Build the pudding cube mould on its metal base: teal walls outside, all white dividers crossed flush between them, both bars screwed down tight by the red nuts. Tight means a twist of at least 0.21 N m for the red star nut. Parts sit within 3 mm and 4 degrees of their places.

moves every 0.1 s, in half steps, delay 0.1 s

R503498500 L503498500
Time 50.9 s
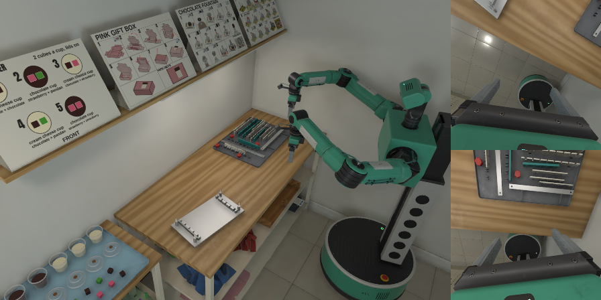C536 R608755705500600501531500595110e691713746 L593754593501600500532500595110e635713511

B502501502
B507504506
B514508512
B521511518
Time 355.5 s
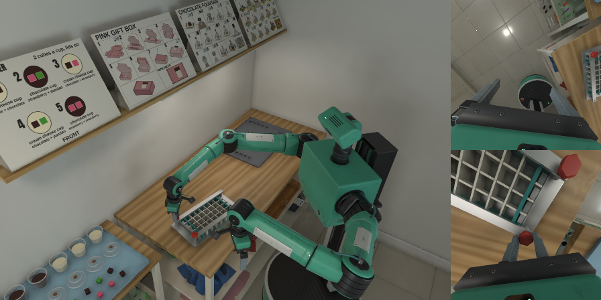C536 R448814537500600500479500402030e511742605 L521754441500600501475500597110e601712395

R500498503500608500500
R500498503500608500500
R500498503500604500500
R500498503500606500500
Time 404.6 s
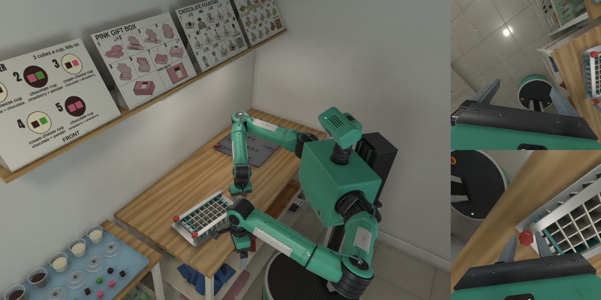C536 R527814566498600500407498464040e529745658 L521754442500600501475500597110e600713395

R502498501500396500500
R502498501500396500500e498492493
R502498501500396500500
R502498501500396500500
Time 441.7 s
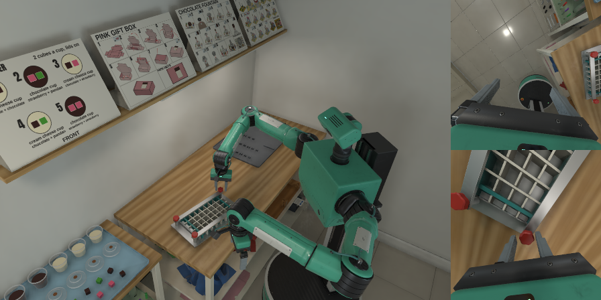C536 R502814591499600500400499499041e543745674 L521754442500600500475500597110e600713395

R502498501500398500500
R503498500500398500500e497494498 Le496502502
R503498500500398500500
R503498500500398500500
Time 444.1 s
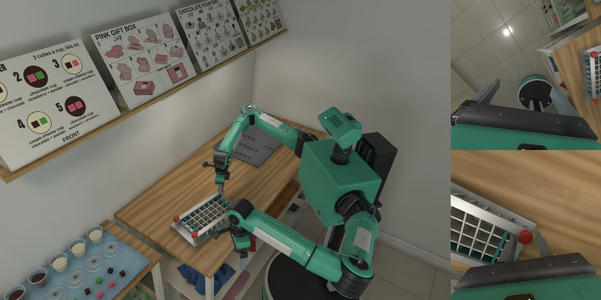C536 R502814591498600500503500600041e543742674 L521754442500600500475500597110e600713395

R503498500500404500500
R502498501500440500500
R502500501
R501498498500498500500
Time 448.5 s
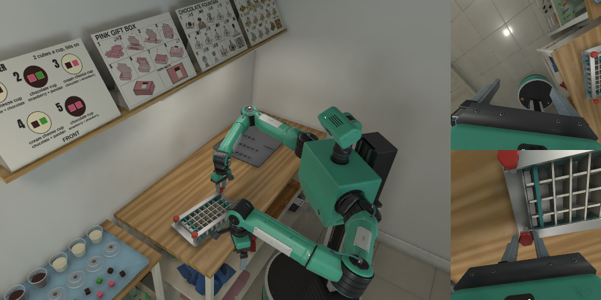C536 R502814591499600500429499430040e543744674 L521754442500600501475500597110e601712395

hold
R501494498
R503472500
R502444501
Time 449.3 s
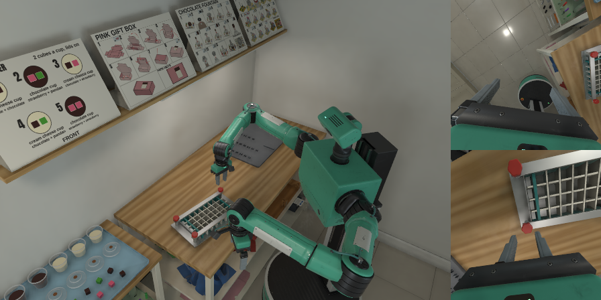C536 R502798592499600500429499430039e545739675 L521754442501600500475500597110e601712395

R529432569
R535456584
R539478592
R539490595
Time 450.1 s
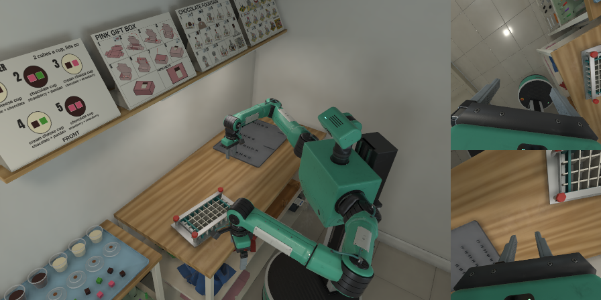C536 R516782628498600500429499430039e579743695 L521754442500600501475500597110e601712395

R513498526
hold
hold
hold
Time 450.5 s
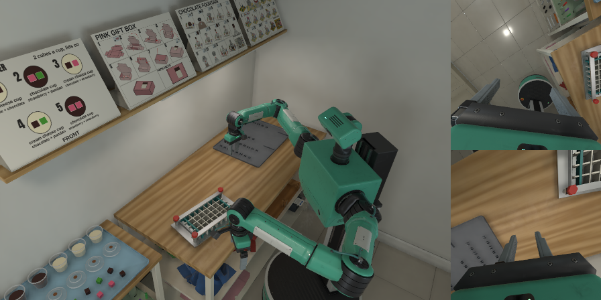C536 R519782635499600500428499430039e586745697 L521754442500600500475500597110e600713395

R503498500
hold
hold
hold
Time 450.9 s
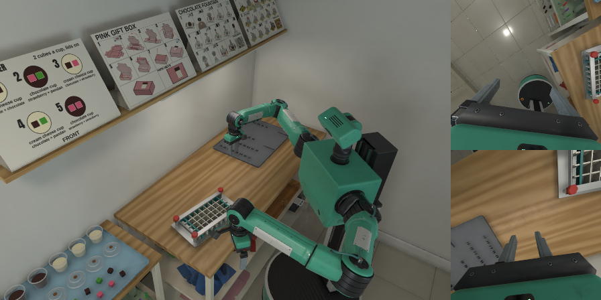C536 R519782635499600500428499430039e586745697 L521754442500600500475500597110e600712395

hold
hold
hold
hold
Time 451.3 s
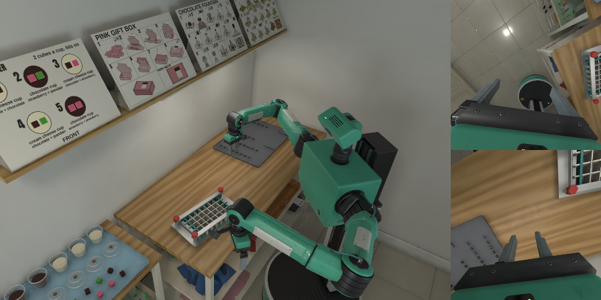C536 R519782635499600500428499430039e586745697 L521754442500600500475500597110e600712395

done
